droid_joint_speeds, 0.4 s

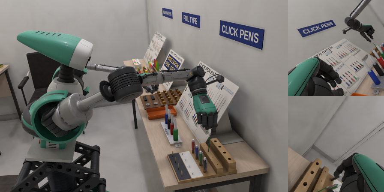R joints 137 21 -131 70 92 -101 122, 634 -276 941, 0 -11 -99, 1 -99 11, 19, tips 15 23 124, 15 71 126, 6 43 74, -10 41 66, -21 39 59. L joints 101 96 -93 130 152 -13 -63, 503 195 939, 44 -52 -74, -56 48 -67, 8, tips 15 -35 125, 21 -58 125, 4 -59 126, -12 -59 122, -28 -61 110. Torso joints 141. Base. Camera 301 -1034 1446, 11 91 -40, 98 -16 -8

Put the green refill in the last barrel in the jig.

[-0.06, 0.01, 0.00, 0.04, -0.02, 0.04, 0.07, 0.89, -0.001, 0.011, 0.000, 0.002, -0.018, -0.001, 0.000, 0.000, 0.000, 0.000, 0.000, 0.000, 0.000, 0.000, 0.000, 0.00, 0.00, 0.00, 0.00, 0.00, 0.00, 0.00, 0.91, 0.000, 0.000, 0.000, 0.000, 0.000, 0.000, 0.000, 0.000, 0.000, 0.000, 0.000, 0.000, 0.000, 0.000, 0.000, 0.000, 0.000, 0.000, 0.000]
